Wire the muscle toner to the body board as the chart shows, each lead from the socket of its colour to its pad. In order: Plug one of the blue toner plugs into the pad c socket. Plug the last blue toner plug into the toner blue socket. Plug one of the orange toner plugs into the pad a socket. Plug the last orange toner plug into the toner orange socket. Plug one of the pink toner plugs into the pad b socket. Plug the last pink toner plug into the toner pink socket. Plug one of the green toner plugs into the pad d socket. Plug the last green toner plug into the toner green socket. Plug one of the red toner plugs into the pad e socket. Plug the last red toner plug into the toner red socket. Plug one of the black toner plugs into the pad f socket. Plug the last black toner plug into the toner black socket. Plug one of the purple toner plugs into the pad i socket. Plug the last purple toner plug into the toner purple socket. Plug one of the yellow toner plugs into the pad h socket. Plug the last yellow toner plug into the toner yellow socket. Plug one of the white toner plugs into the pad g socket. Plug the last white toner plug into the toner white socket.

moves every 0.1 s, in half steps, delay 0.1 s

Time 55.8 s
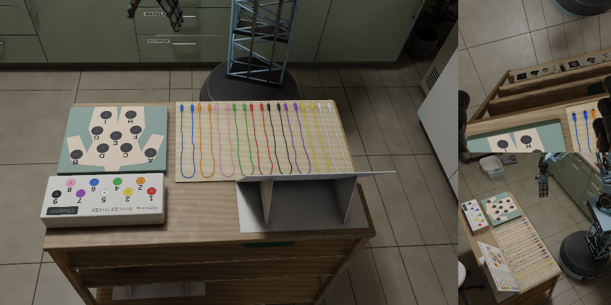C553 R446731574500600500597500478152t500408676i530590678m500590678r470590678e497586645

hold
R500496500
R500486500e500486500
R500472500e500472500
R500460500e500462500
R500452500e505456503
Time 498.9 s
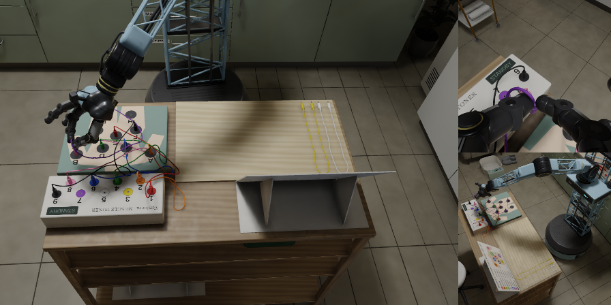C553 R402739430443570458438496578001t500487676i530595676m500511678r470594676e497634540

R491536433497516505500e485612472
R495542446496510503500
R497544460498506502500
R495542470498502502500
R497538480
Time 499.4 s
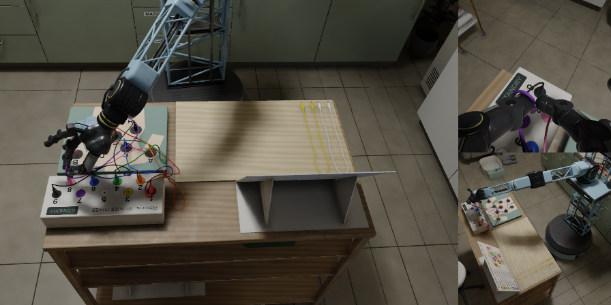C553 R401750414436569465448496586001t500487676i530595676m500511678r470594676e490659535

R500530486
R499520492
R497512494
hold
hold
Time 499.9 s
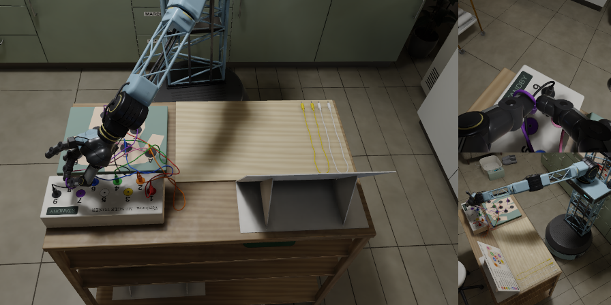C553 R400756411436568464448496585001t500487676i530595676m500511678r470594676e488666534

hold
hold
R505506503
R509514507500500498500
R511522508
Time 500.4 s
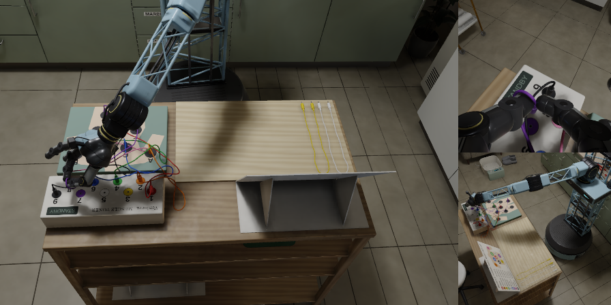C553 R400756412436568464448496585001t500487676i530595676m500511678r470594676e488666534

R513526508502500498500
R511528508
R507522505
R503520504
R500518502
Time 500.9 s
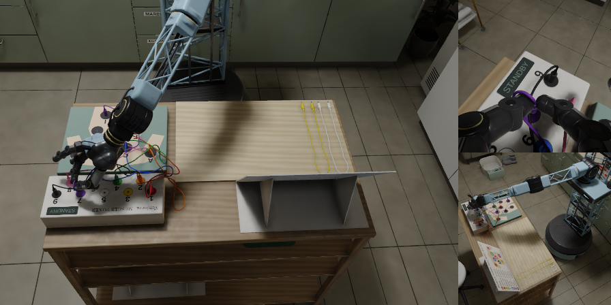C553 R403763413437569465448496585001t500487676i530595676m500511678r470594676e490668534

R500514500
R500510500
hold
hold
hold
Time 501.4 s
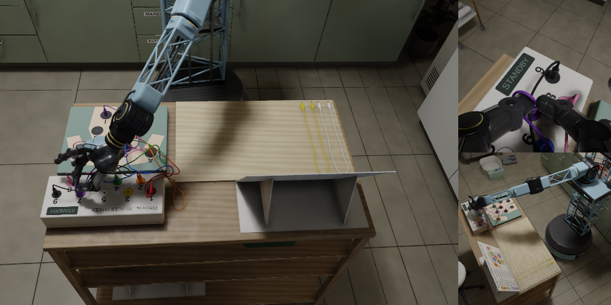C553 R404766414437569464448496585001t500487676i530595676m500511678r470594676e490670534

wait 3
R498506500
R498508500
R498514500502500498500
R498516498
R498520500
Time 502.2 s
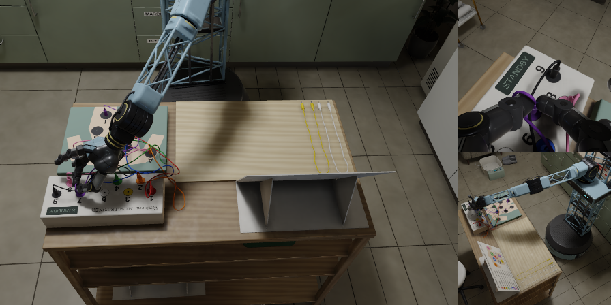C553 R404766413438570465448496585001t500487676i530595676m500511678r470594676e489671534

R498524500
R500528502
R498530502
R498526502
R498528502
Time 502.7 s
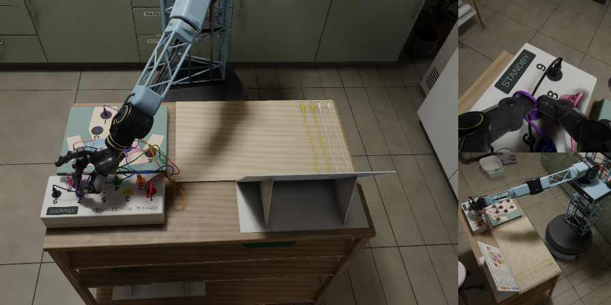C553 R404769413437569464448496585001t500487675i530595676m500512678r470594676e489673534

R498526502
hold
hold
R498514502
R498502502t500506498r500501500
R498500500t500502499i500508496m500492497r500508497
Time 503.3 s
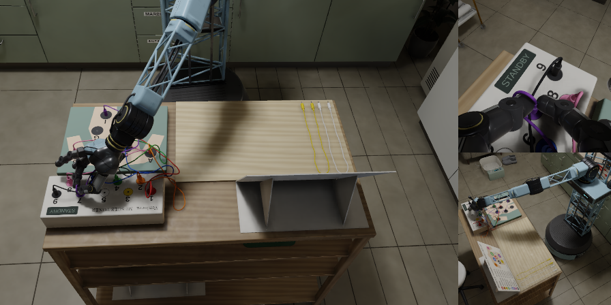C553 R404768413437570464448496585001t500488675i530595676m500512678r470594676e489673534

Rt500495500i500517491m500502499r500521488
Rt500491500i500527483m500508500r500522487
Rt500490500i500522484m500509500r500520487
Rt500491501i500514489m500509501r500514489
R500500500t500493501m500507501
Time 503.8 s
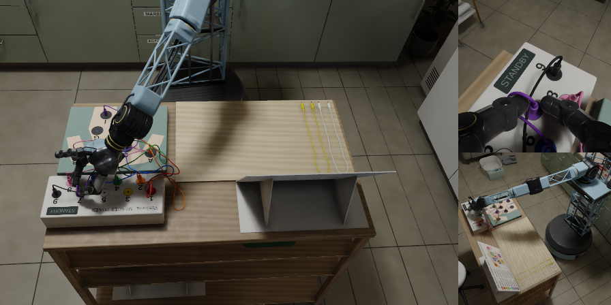C553 R403769413438570465448496585017t500479675i530622659m500520678r470622660e488672534

Rt500495501r500503497
Ri500501499r500505496
Rr500505496
hold
Rm500499500
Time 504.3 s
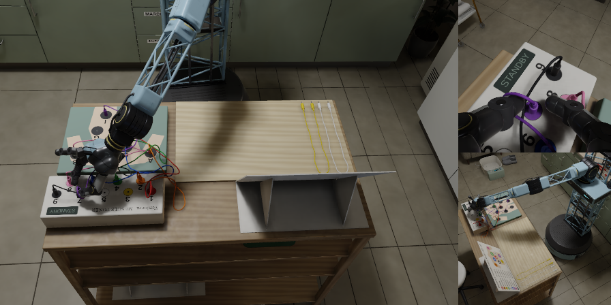C553 R403769413438570465448496585024t500475676i530624657m500523678r470624658e488672534

hold
Rt500499500
R505494503m500499500
R511488506t500500501m500499500
R520478511m500499500
R525470516t500501500m500499500
R531460517
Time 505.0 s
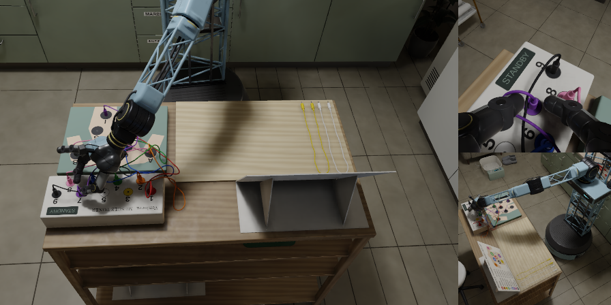C553 R406765415438570465448496585022t500476677i530624657m500521678r470624658e494666535

R533454519
R536446521t500501500
R532444521t500501500
R525454516
R516470510
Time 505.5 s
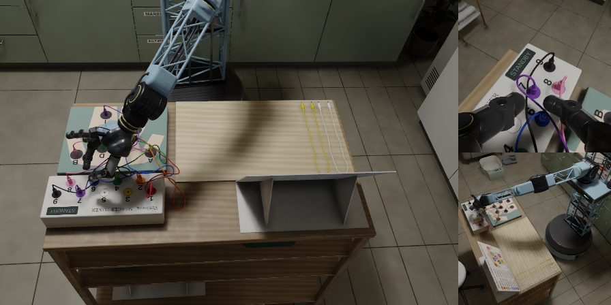C553 R416752420438570464447497585020t500477676i530624657m500521678r470624658e506651538

R507486503
hold
hold
hold
R507502505t500504500m500497500r500501499
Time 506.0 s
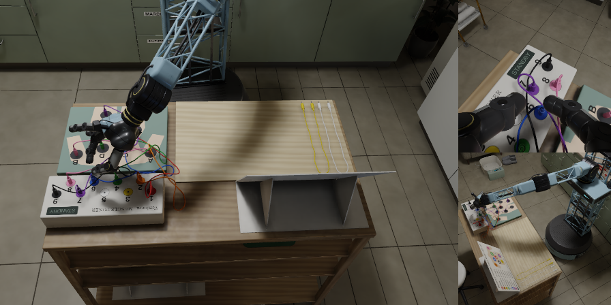C553 R417749421438570465448496585020t500477676i530624657m500521678r470624658e507650538

R520502513502498500500t500502499i500500501m500497499
R536502521506494497500t500505498i500496504m500493497r500498501
R547502529508492497500t500502500i500501500m500498500r500502498
R563504536507490495500t500502500i500499500m500498500r500502498e532448519
R580506544509486494500t500503499i500499501m500496499r500502498e534440523
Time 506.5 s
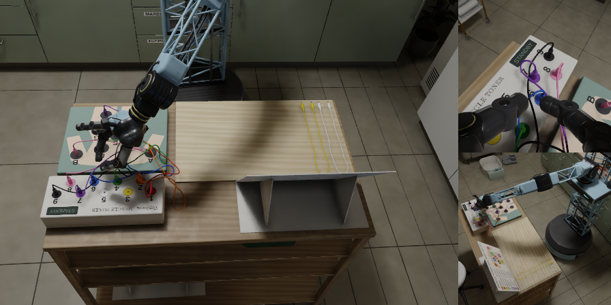C553 R426750426441572464443494582011t500481675i530624658m500516677r470620661e514642541

R585504549511486494500t500500501i500501499m500500501r500504496
R587506551513486494500t500501500i500503497m500498500r500504497
R591506550513484494500t500499501m500503502r500505495
R590508552513486492500i500504496r500505496
R590508552513486492500
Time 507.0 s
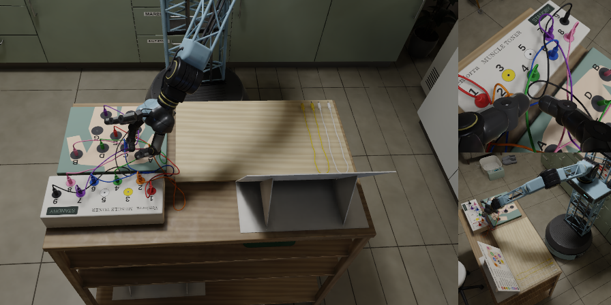C553 R448752438449578464433490573009t500482675i530621660m500515677r470622659e523629547

R589506550513486492500i500503497
R589506550513486494500i500503497
R592508552513484494500e513456528
R589506550513484492500i500503497
R589506550513486492500
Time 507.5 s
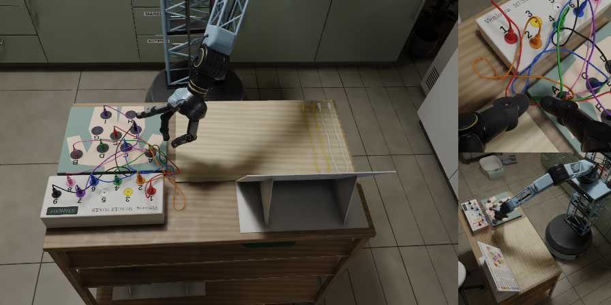C553 R473754452459585466422487562012t500481676i530620661m500517678r470625657e530617556

R589506550513486492500
R591508550511484494500i500503497
R589506548511484494500
R589508550513486492500i500503497
R589508550513486492500i500507494e499472516
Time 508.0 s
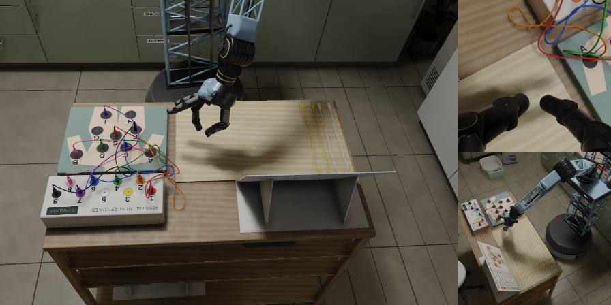C553 R501756467470591470413487547012t500481676i530618663m500517678r470625657e535607564

R589508550513484494500
R589506548513484492500
R591506550513486492500
R589508550513484492500
R591508550511484492500
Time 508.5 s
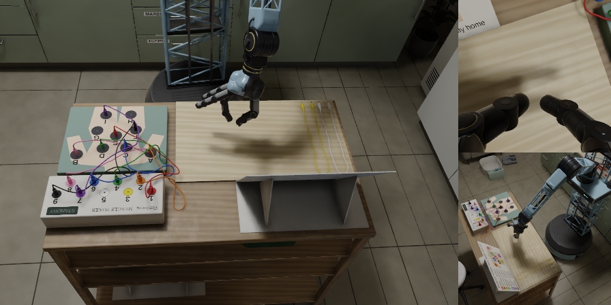C553 R524758479479595476407488534012t500481676i530624657m500517678r470625657e537602568

R589508548511484494500e504492510
R589506548513486494500
R589508548513486492500
R591508550513484492500
R591508550513484492500
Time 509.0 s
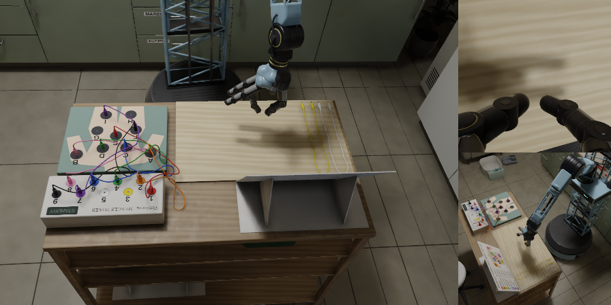C553 R552760494489598485402492517012t500481676i530625657m500517678r470625657e541600572

R591508550511484492500
R589508548511484492500
R589508548513486494500e508510497
R587514547511486494500e509516494
R580520544509488494500
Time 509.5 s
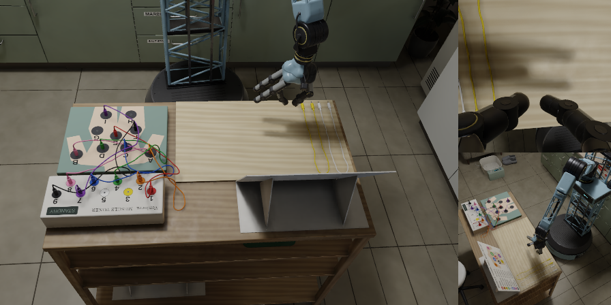C553 R577763508496600494400496501012t500481676i530625657m500517678r470625657e545603573

R574528541507490495500
R565536536507492495500
R553546530
R542548523502498498500
R534544521
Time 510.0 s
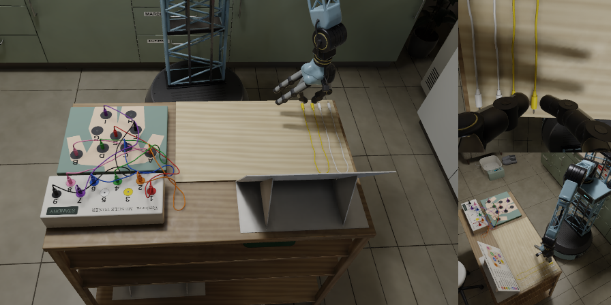C553 R595773517500600500400500494012t500481676i530625657m500517678r470625657e553612572

R525538514
R516528510
R511518506
hold
hold
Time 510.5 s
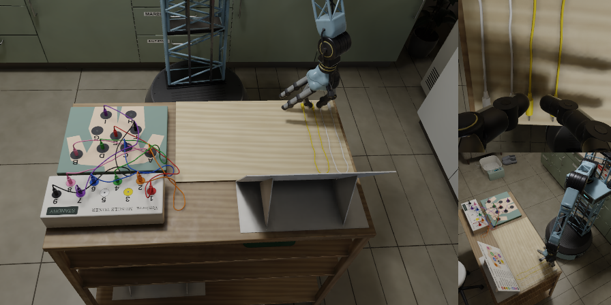C553 R601780520500600500400500494012t500481676i530625657m500517678r470625657e557617572

hold
hold
R502508502t500502500m500498500
R503518504500498500500t500501500
R505526503t500504499i500498501m500494498r500497502
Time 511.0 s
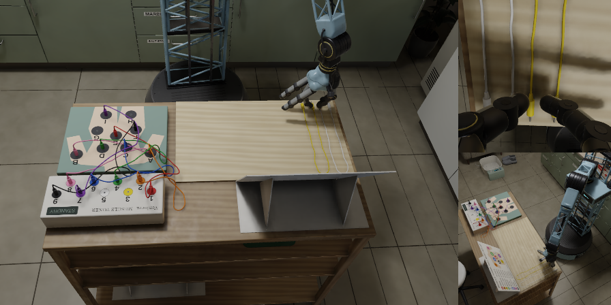C553 R601782521500600500400500494011t500482676i530625657m500516678r470625657e558619572

R505530503t500501500i500500499m500498500r500499500
R501526504i500500499m500498500
R495518507t500503499i500499501m500495498r500499501
R490508514t500500501i500501500m500499500r500502499
R488504524t500503499i500499501m500496498r500500501
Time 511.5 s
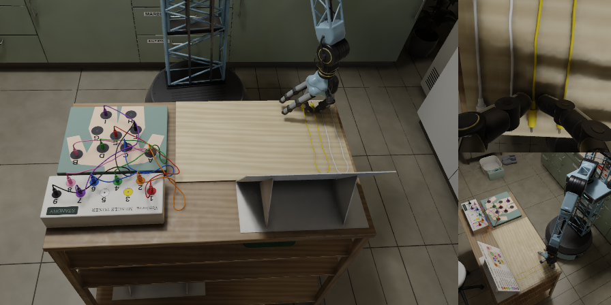C553 R601788522500600500400500493003t500484675i530624658m500511677r470623658e559622571

R489502532t500505498i500493506m500494497r500494505
R492504538t500501500i500501499m500502501r500500499
R494502539t500499501r500501499
R496502539t500501500i500501499m500499500r500502499e504486512
R496502537t500502499i500493506m500495498r500495504
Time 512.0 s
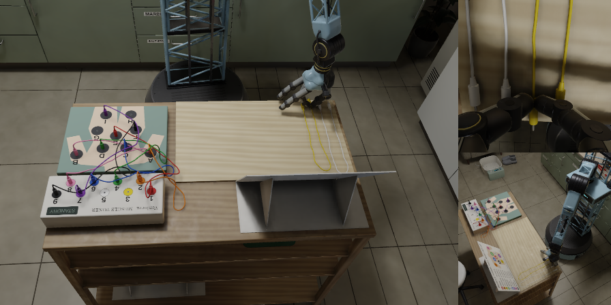C553 R599788530501600500400501493001t500486675i530623658m500511677r470622659e560619574

R497502533500502500500r500493506
R498502527t500501500i500492506m500497499r500492506
R499500518m500498500r500499501
R498500511i500501499m500499500r500504497
Rt500499500i500506496m500501500r500507494
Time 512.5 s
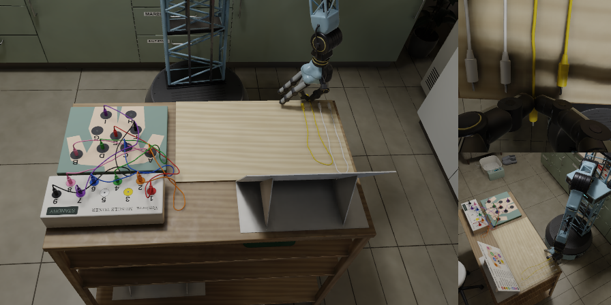C553 R599788537501600499400501494000t500487674i530614665m500509677r470612667e562616577

Rm500502500
Rt500498500m500502500
Rt500497500m500502500r500504497
Rt500495500m500504500
Rt500491501i500501499m500508501r500507494
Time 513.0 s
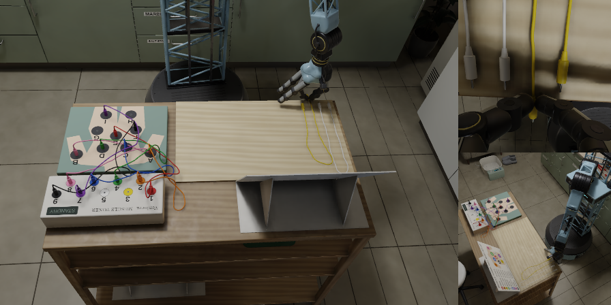C553 R599788538501600499400500494001t500486674i530620661m500511677r470614666e562616577

Rt500489501i500503497m500508501r500506495
Rt500489502m500506501r500506495
Rt500491502i500504497m500505501r500505496
R500502500t500493502m500504501r500504496
Rm500502501
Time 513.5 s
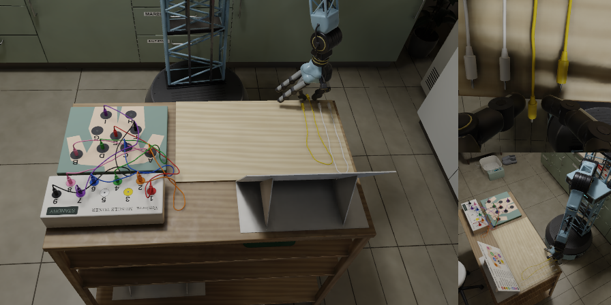C553 R599788538501600499400500494019t500476675i530623658m500519678r470622659e562616577

Rt500500501r500502498
Rt500501500m500496499r500501500
Rt500505499i500498502m500492497r500494505
Ri500493506m500491497
Rt500500501i500503497m500504501r500501499
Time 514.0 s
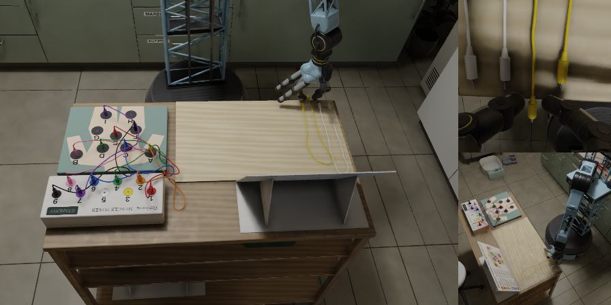C553 R599788538501600499400501494017t500477675i530622659m500517677r470624658e562616577

R499502506i500504496r500505496
R498504512i500505496r500506495
R498506523i500505496r500505496
R497510529r500504496
R498514525t500498501i500502498r500503497
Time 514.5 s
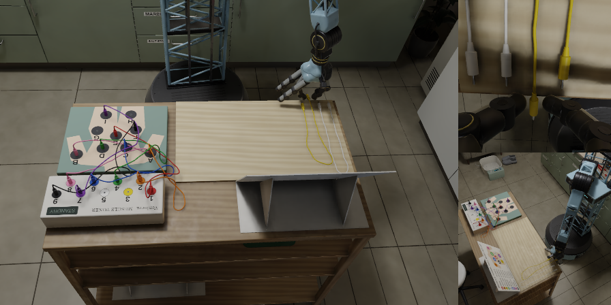C553 R599788541501600499400501494019t500477676i530623658m500520678r470623659e563616579

R500512512t500499500r500502498
R499510506i500502498r500504496
R498508502
R500504500
hold
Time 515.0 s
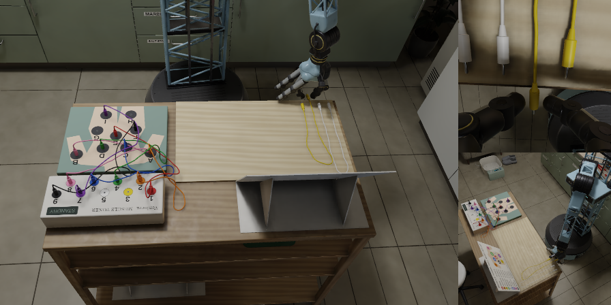C553 R599791543501600499400500494021t500476676i530623659m500520678r470622660e564617579

Rt500502500i500502498m500499500r500503497
Rt500505500m500495500
hold
Rt500505500m500495500
Rt500505500m500495500
Rt500505500m500495500
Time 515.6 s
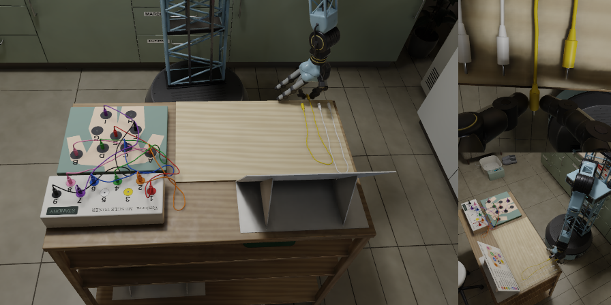C553 R599791543500600499400500494011t500481676i530622660m500516678r470621660e564617579

Rt500501500m500499500
Rt500503499i500502498m500495498r500503497
Rt500506497i500499501m500491495r500499500
Rt500508496i500494504m500488494r500495504
Ri500492506m500489495r500493505
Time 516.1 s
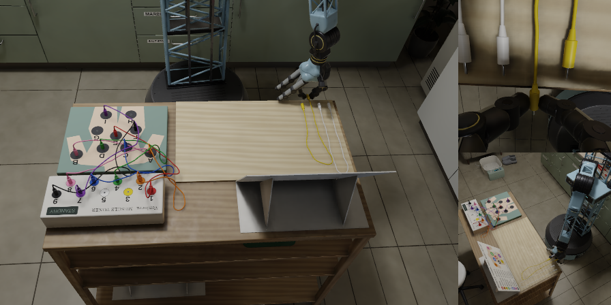C553 R599791543500600499400500494007t500483676i530619662m500514677r470616664e564617579

R499502506496502501500t500508497i500492506m500488496r500494504
R500506514492502501500i500492505r500496503
R502508526486504502500i500492505
R500510535480506503500
R501516532476508502500i500492505r500501499
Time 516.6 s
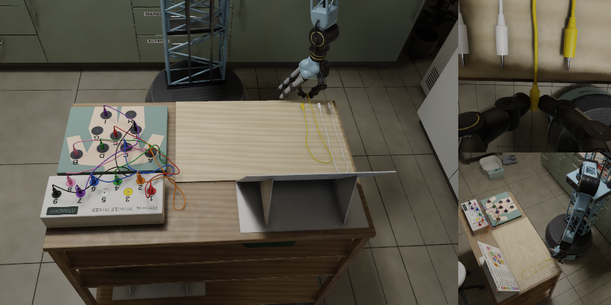C553 R599793548499600490400498497007t500483676i530608669m500513678r470608670e574617590

R500520524476508504500i500492505
R499526518476508504500i500492505
R503528516476508504500i500493503r500497502
R500530514476508504500
R500530512474508502500
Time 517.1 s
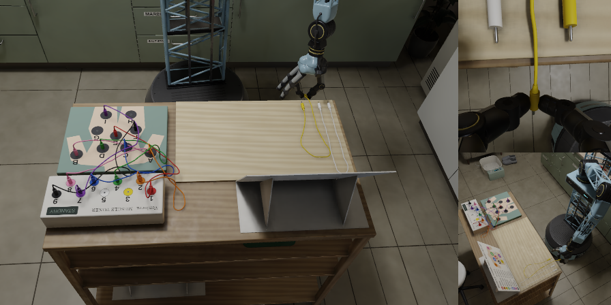C553 R599800553494595470400495505007t500483676i530597675m500513678r470606671e593627616

R502528512476508502500i500497501
R504520510482506503500
R501512504488504502500t500504499i500499501m500494498r500501500
Rt500499500i500502499m500499500
R498502502i500502499m500501500
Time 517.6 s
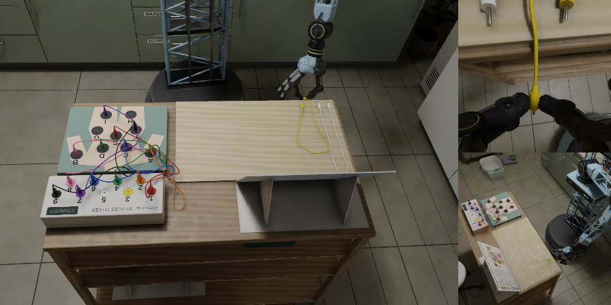C553 R599805554491591458401495510007t500483676i530595676m500514678r470606672e603639634

hold
R500500500t500499500m500501500
Rm500501500
Rt500495500m500505500
Rr500501499
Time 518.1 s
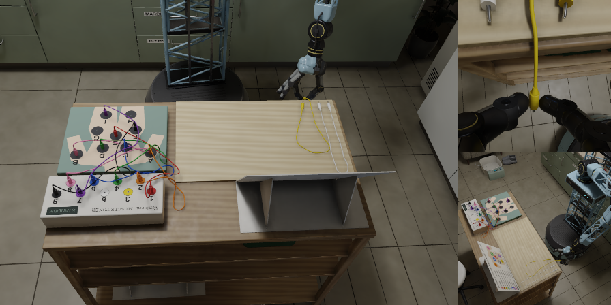C553 R599805554491590458401495510012t500481676i530597675m500516678r470604673e603639636

Rt500497500i500508496r500506496
Ri500515491r500514490
R500496498i500516490
R499492492i500515490r500510493
R500486486i500511493r500511490
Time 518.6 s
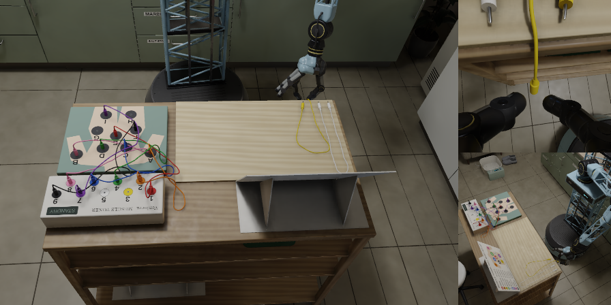C553 R599804554491590458401495510019t500478676i530611667m500520678r470614666e603639636

R500480478i500508495r500509492
R502478477i500507495
R501482482i500505496r500504496
R500488490
hold
